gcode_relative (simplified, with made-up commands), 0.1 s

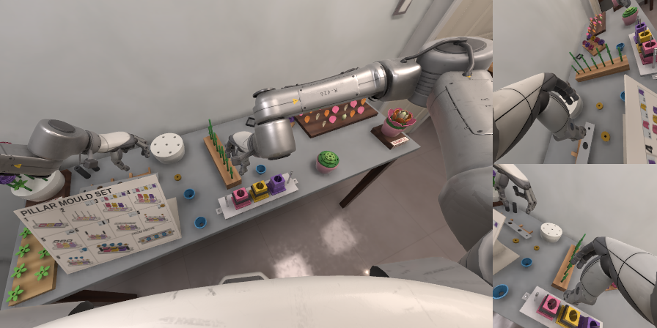R 486 -10 268, -3 17 -99, 94 33 2, 57, tips 13 14 134, 26 88 136, 7 87 135, -11 43 71. L 561 332 223, 1 0 -100, -77 64 0, 57, tips 13 -14 134, 26 -88 135, 7 -87 135, -11 -43 71. Base. Head -6 55. Camera 119 -2 786, 57 -6 -82, -11 -99 0

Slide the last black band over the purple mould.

T1 G91 G1 X1.2 Y-0.7 Z-0.6 A0.0 B0.0 C0.0 S57.6
T2 G91 G1 X1.1 Y-0.7 Z-0.4 A0.0 B0.0 C0.0 S57.6
M100 (base) 18.3 -10.3 1.9
